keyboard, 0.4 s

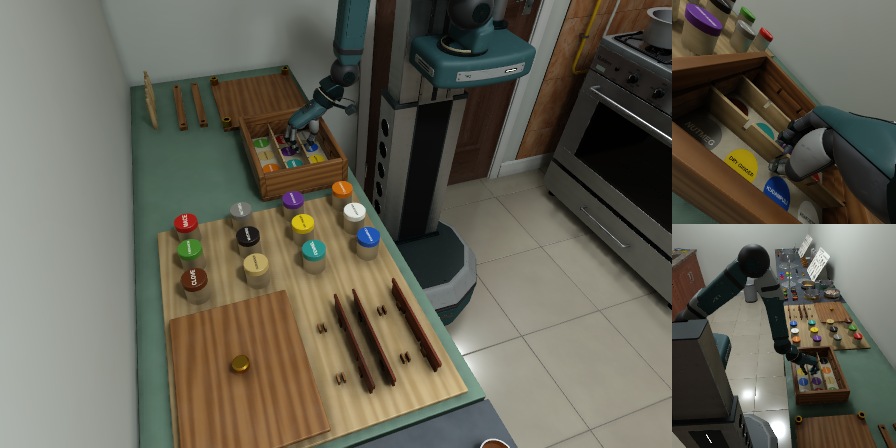R -90 723 1060, -7 100 -1, -94 -7 -33, 14, tips 14 33 125, 24 62 126, 6 62 125. Base. Camera 767, 0 70 72, 100 -1 0

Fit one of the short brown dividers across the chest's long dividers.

> r19
